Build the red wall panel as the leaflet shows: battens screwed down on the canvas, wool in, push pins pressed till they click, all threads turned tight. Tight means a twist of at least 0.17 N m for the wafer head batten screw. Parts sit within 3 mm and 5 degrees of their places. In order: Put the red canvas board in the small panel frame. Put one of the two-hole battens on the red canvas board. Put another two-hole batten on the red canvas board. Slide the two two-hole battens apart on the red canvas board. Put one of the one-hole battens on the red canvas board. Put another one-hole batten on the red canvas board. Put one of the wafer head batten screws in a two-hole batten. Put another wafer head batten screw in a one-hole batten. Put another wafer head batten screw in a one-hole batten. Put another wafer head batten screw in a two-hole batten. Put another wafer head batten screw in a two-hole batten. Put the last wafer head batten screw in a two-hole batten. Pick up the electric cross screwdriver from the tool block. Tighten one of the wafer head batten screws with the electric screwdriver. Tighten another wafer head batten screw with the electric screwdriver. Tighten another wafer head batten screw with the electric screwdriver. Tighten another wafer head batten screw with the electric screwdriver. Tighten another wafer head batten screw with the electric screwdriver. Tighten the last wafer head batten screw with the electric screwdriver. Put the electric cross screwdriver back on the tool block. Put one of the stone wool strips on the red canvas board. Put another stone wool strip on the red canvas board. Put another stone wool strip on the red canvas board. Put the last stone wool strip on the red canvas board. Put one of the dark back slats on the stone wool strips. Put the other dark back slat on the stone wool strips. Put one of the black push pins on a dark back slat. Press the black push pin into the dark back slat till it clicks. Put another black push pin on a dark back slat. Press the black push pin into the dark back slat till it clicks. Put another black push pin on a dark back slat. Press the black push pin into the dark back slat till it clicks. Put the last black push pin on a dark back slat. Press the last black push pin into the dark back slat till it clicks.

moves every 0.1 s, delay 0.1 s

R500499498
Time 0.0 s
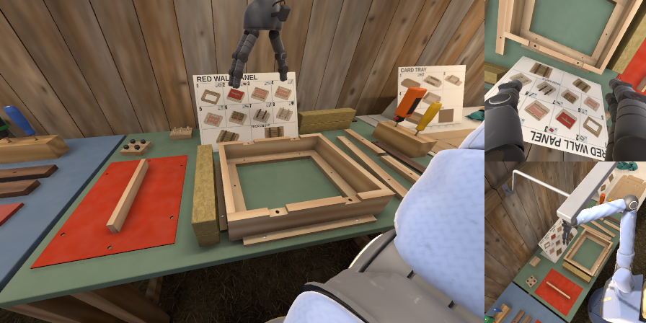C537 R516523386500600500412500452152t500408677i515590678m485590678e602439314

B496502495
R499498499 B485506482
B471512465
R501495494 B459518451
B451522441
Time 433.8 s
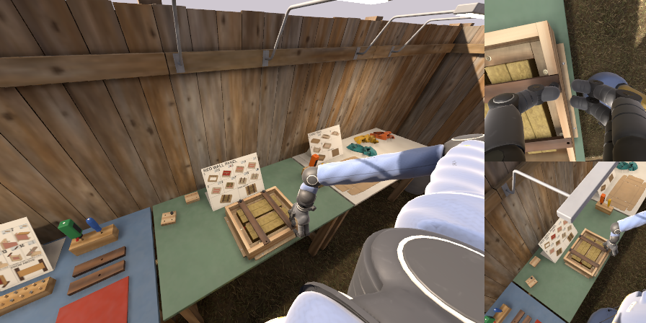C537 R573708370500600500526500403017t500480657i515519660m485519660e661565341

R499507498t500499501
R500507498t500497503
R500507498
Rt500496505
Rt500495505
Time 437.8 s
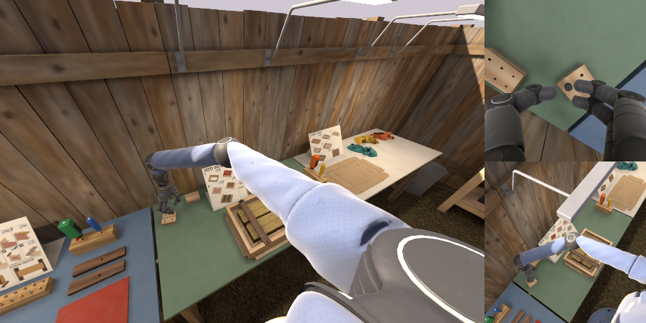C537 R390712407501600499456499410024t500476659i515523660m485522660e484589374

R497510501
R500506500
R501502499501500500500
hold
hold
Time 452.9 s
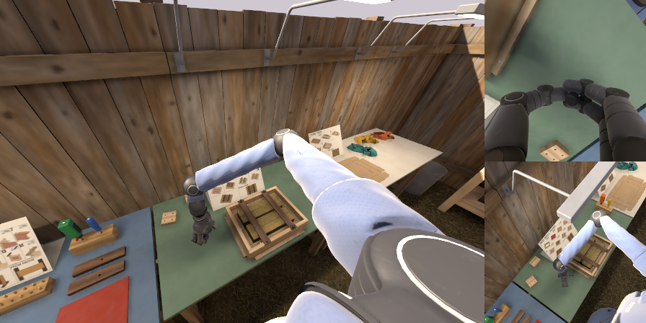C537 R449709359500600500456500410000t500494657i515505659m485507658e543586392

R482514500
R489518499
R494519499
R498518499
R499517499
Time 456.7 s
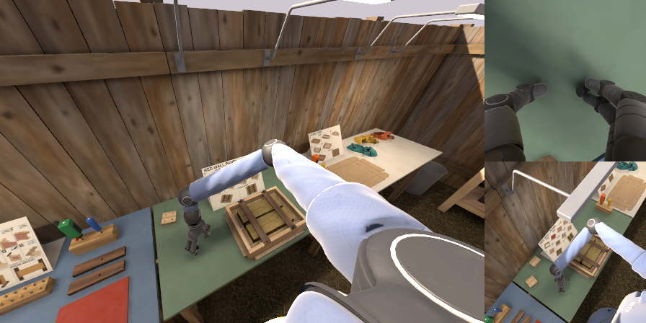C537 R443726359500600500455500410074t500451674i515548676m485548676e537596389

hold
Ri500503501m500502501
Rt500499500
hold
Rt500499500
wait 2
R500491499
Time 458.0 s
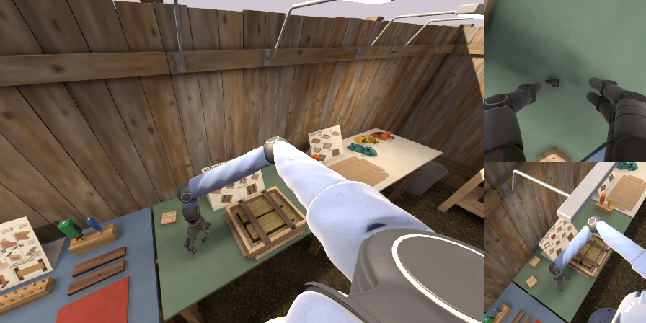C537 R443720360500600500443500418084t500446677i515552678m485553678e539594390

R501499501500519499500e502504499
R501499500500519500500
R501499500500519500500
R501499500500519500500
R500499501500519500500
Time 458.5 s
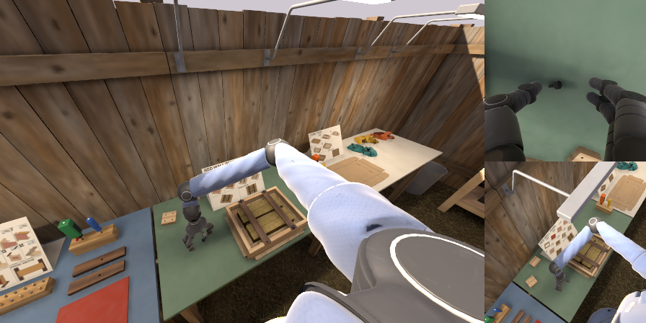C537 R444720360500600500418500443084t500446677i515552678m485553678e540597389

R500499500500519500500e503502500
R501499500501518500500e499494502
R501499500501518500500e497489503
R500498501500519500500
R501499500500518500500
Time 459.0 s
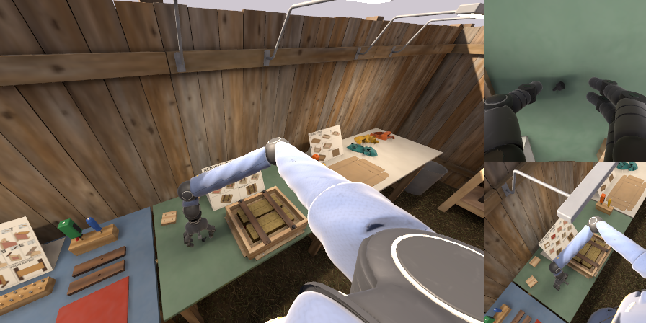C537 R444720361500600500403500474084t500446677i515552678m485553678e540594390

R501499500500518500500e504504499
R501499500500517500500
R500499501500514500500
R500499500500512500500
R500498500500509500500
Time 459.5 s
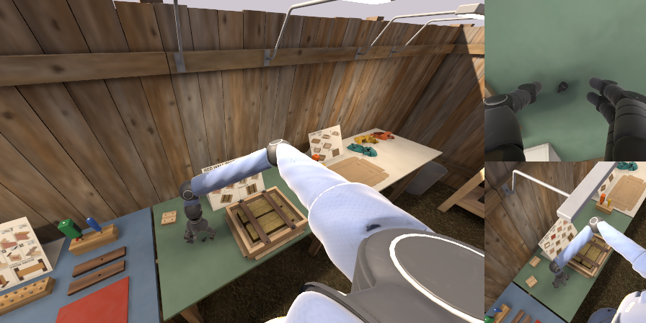C537 R445720362500600500400500499084t500446677i515552678m485553678e542597389

R500499499500507500500
R500500499500504500500
R500499499501502500500
R500499499501501500500
R499499498
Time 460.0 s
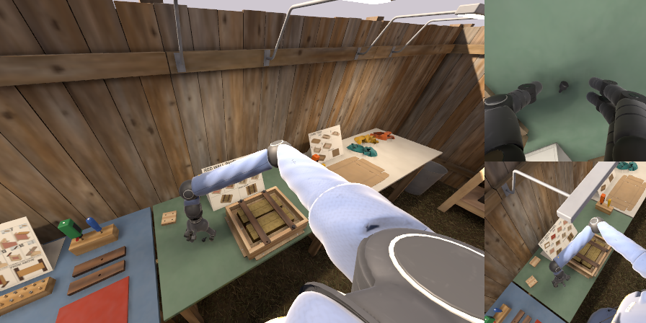C537 R445720362500600500400500507084t500446677i515552678m485553678e542597389

hold
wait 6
Rt500508496i500492496m500492497
Rt500512491i500488491m500488492
Rt500512488i500487487m500488488
Rt500513486i500487486m500488485
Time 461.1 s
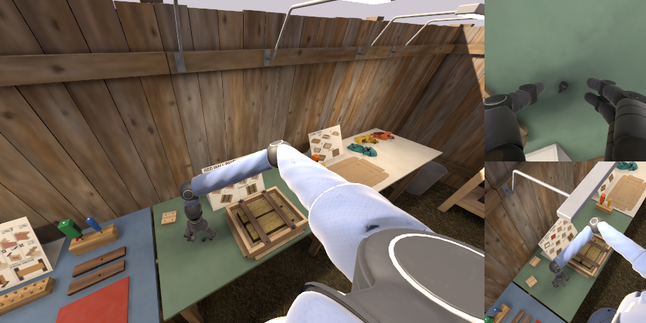C537 R445720362500600500400500507064t500456671i515542672m485542673e542598389

Rt500510490i500489490m500489489
Ri500490495m500490494
Rt500503498m500491498
Rt500502500i500495500m500495500
Rt500503500i500497500m500496500
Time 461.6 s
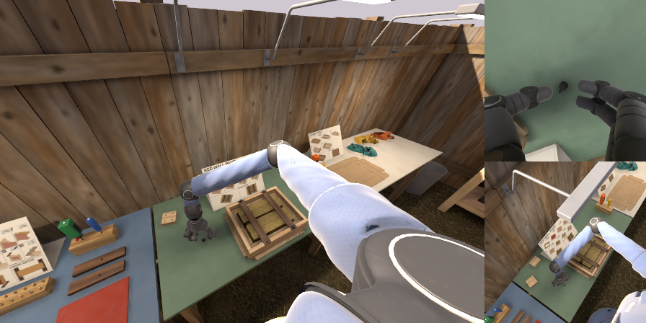C537 R445720362500600500400500507035t500469658i515526660m485526660e542598389

Rt500506500
Rt500501499i500496499m500496499
Rt500502500i500499500m500499500
Rt500503499i500497499m500497499
Rt500508498i500494498m500494498
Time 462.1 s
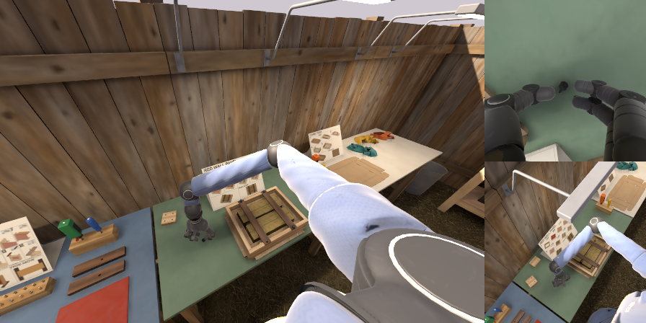C537 R445720362500600500400500507027t500473658i515523659m485523660e542598389

R500502499t500501501i500501501m500501501
R500508499m500503501
R501514499
R501517499
R500516499i500501500e499509497
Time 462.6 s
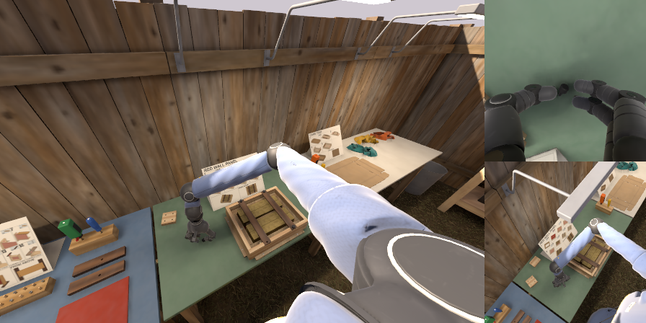C537 R445726362500600500400500507027t500474659i515523660m485523660e542601388

R500513499500500500500e499506498
R500509499e500505498
R500507499e501505498
R500506499e501504499
R500504499
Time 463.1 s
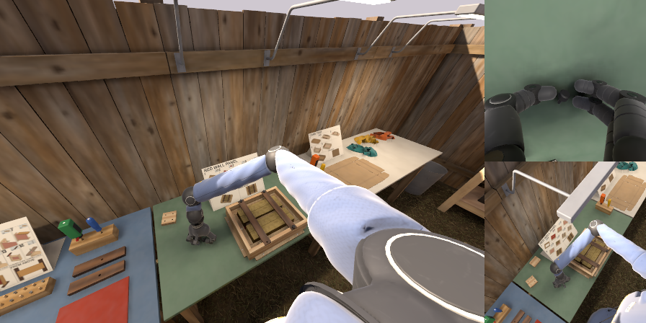C537 R445732362500600500400500507027t500474659i515524660m485524660e541603387

R500502499
hold
hold
Rt500506500i500495500m500495500
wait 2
Rt500503500i500495500m500495500
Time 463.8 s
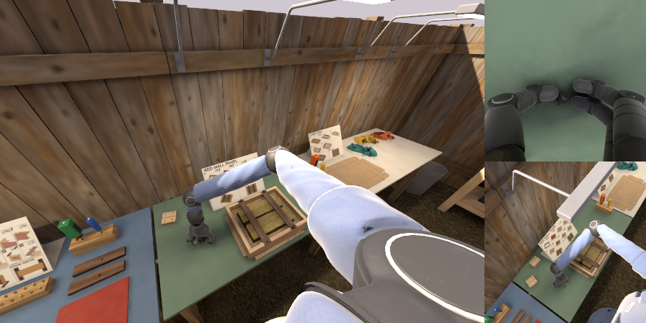C537 R445732362500600500400500507018t500479658i515520660m485520660e541603387

hold
Rt500503500
Rt500499500i500501500m500501500
Rt500501498i500500499m500499499
Rt500500499
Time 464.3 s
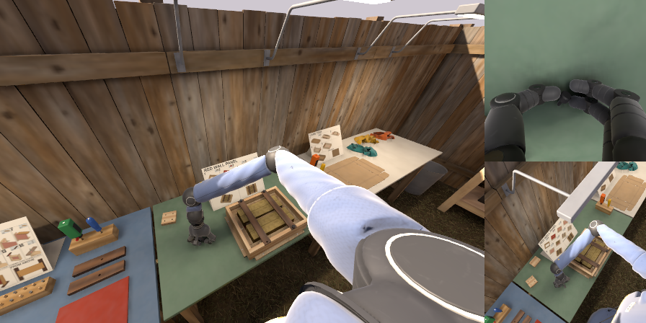C537 R445732362500600500400500507014t500481658i515517659m485517659e541603387

Rt500502500i500498500m500497500
Rt500502500
hold
R500500499i500499500
Ri500499500
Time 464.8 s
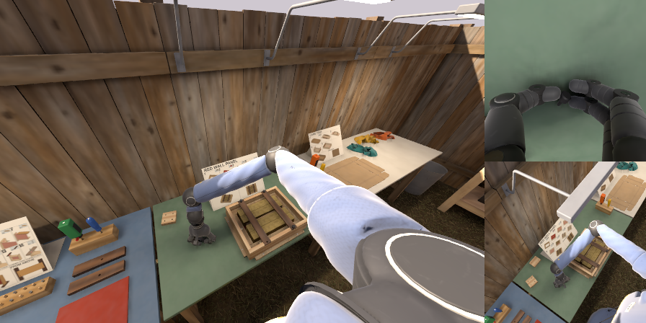C537 R445732362500600500400500507012t500481658i515515659m485516660e541604387

Rt500502499
hold
hold
R500497499
R500494499
R500492499i500499500m500496499
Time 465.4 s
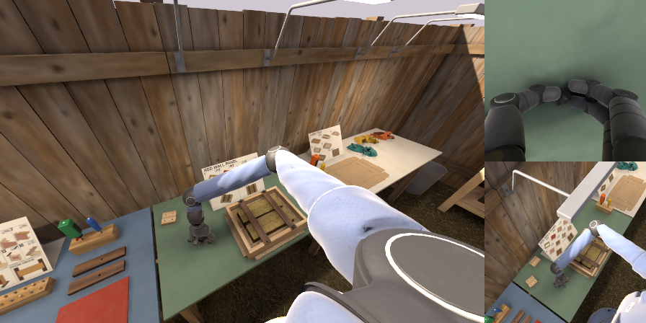C537 R445731362500600500400500507011t500481658i515514659m485516660e541603387

R500491499t500502500
R500491498
R499491498t500503499
R499491499t500503499
R499491499t500502499
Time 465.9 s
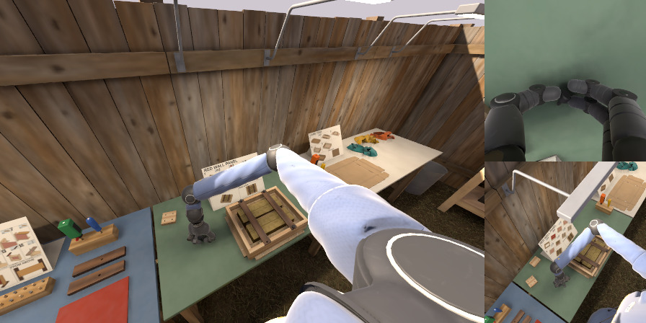C537 R445727362500600500400500507010t500482658i515513659m485516660e542601388

R500492499
R500493499t500501500i500501501m500497499
R499495499
Rm500498499
hold
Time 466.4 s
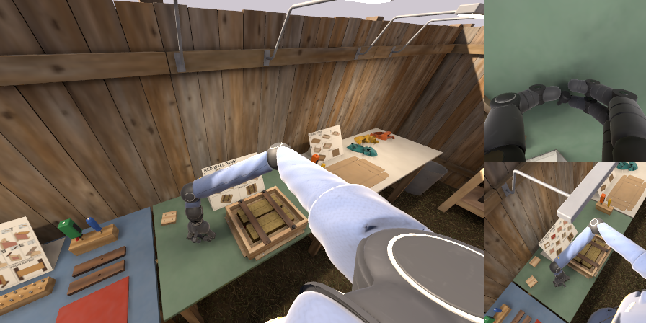C537 R445725362500600500400500507011t500481659i515514660m485516660e542600388

Ri500501500
hold
hold
Rt500501499
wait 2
R501494498499501501500
R503487498498502502500t500502499i500499500m500497499
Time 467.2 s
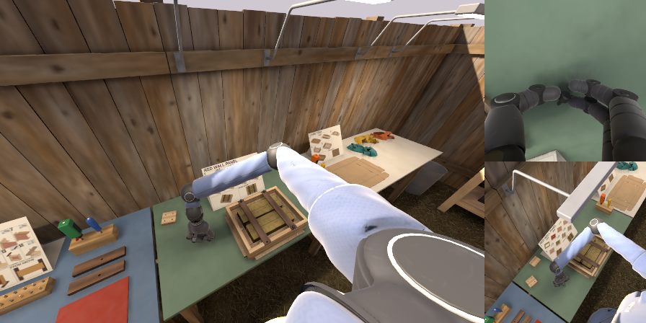C537 R445725362500600500400500507012t500481659i515515660m485516660e543600389

R505481499498503504500
R507477499497504505500
R508474498496504506500e533489503
R511472499495505507500e538488502
R515474498495505508500m500498499
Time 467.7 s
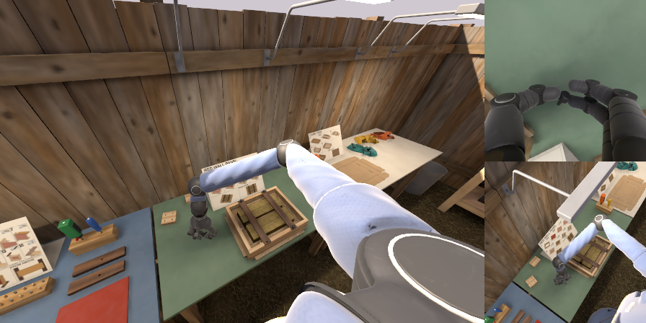C537 R448714362491599495401492513011t500481659i515514660m485516660e558595390

R518476497494506508500t500501500i500501500
R522479497494506509500
R524481497494506509500
R527485496493506509500
R527485496493507510500
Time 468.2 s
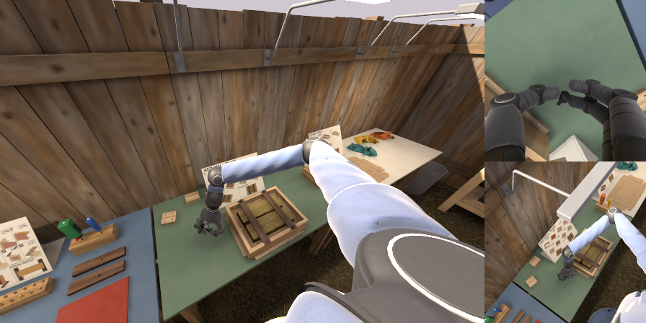C537 R460702361474595486406478527012t500481659i515515660m485516660e586592386

R528486496493507510500
R528486496493506510500e561492478
R528488496493506510500
R528488496494507510500
R529489496494507510500
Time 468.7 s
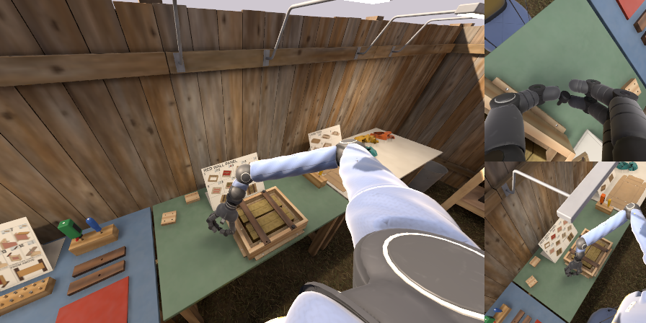C537 R473696359458588480414468540012t500481659i515515660m485516660e616589375

R529490495493507511500
R530493495493507511500
R529495496493506511500
R529497496493506510500
R529499496493507510500
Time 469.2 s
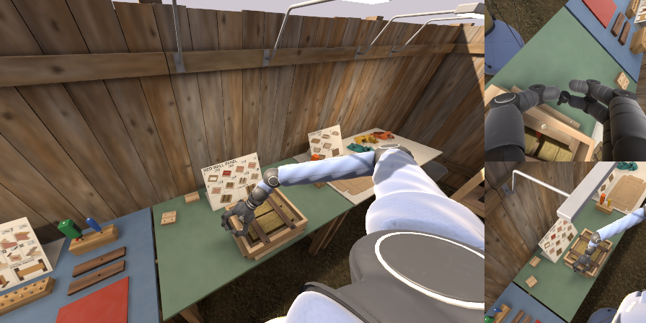C537 R489691358438575476428458555012t500481659i515515660m485516660e641585359

R529501495494507510500
R529502495494507511500
R529502495494507511500
R529503495494507510500
R528503495494506510500
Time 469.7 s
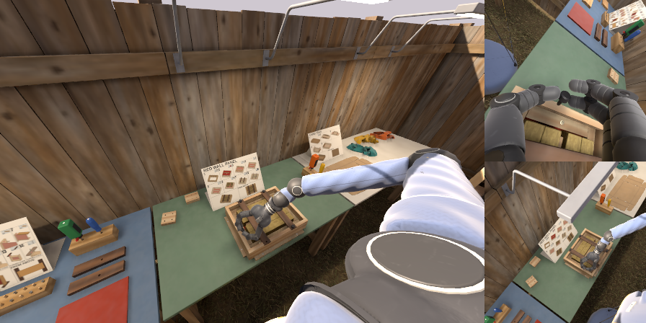C537 R504692356423560477444454568012t500481659i515515660m485516660e656579344

R528503495494506510500
R528503495494507510500
R527503495494507509500
R524504495495506508500
R522505496495505508500
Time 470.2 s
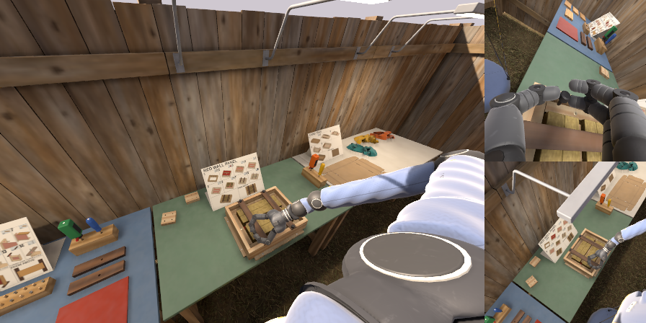C537 R516694355413546481458454578012t500481659i515515660m485516660e664575336

R519507496496504507500
R517508496496504506500
R514509496497504505500
R512509496498503505500
R510508497498502504500
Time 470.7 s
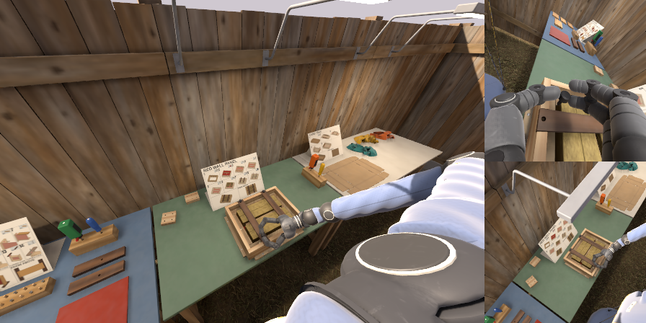C537 R525698354408535484469456584012t500481659i515515660m485516660e665576333

R509507497498502503500
R508506497499502502500
R506505498499502502500
R503502498
R502501498
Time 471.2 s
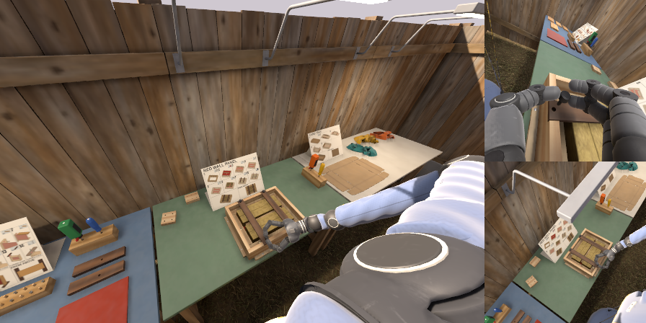C537 R530702353406530486474457586012t500481659i515515660m485516660e665578333

R501500499
hold
hold
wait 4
R499501498
R499503498
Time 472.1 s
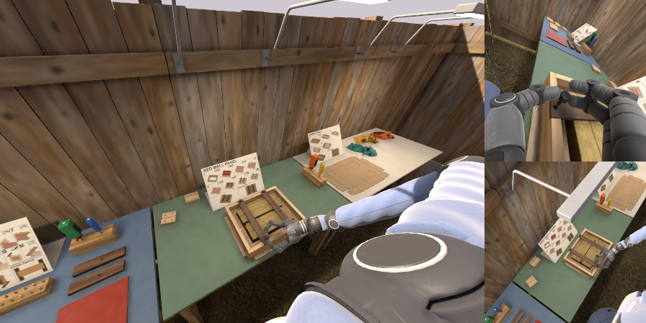C537 R530702353406530487474457586012t500481659i515515660m485516660e665578333

R499505499
R499504499
R499503498
R499502498
hold
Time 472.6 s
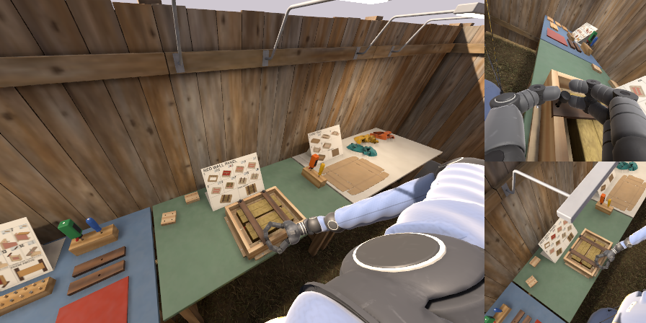C537 R530705353406530486474457586012t500481659i515515660m485516660e664580334

hold
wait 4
R499500499
R499501500
R499501500e497502504
R500501499
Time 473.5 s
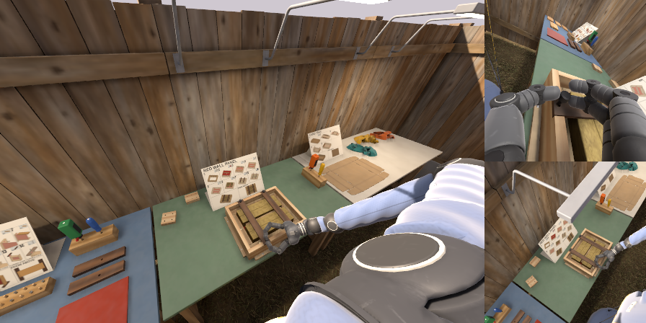C537 R530706353406530486474457586012t500481659i515515660m485516660e663581335

hold
R500501498
hold
hold
hold
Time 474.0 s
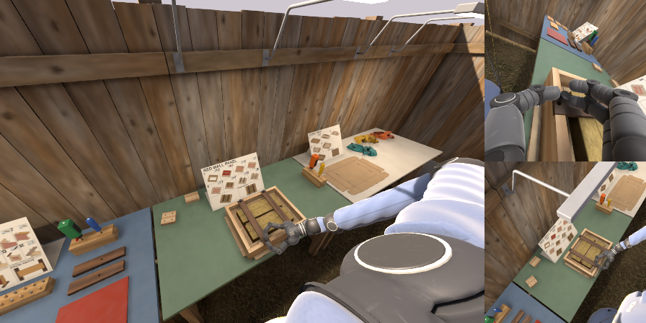C537 R530706353406530486474457586012t500481659i515515660m485516660e663581335

hold
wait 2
R500500499
R500502499
R499503499
R499503498
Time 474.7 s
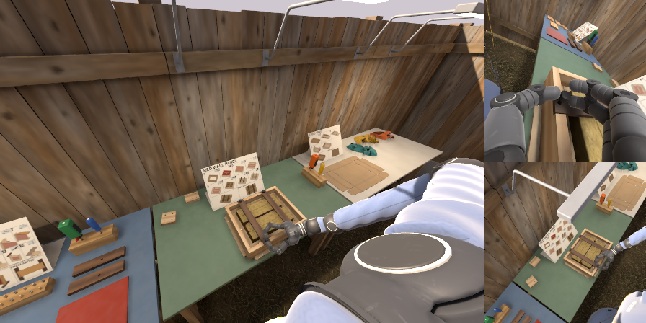C537 R530707353406530487474457586012t500481659i515515660m485516660e663582335

R499502498
R500502498
hold
R499499499
Rt500501499
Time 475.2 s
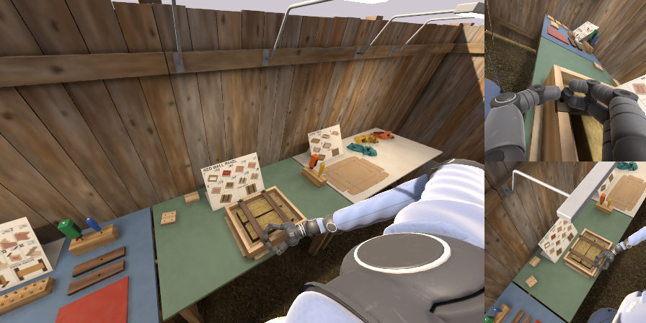C537 R530708353406530487474457586011t500481659i515515660m485515660e662582336

hold
Rm500499500
hold
hold
hold
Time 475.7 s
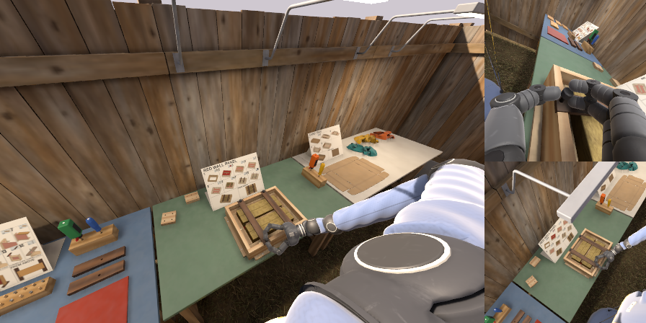C537 R530708353406530487474457586011t500482658i515515660m485515660e662582336

Rt500499500i500501500m500501500
Rt500497500i500502500m500502500
Rt500496500i500504500m500504500
Ri500504500
Rt500499500i500504500m500503500
hold
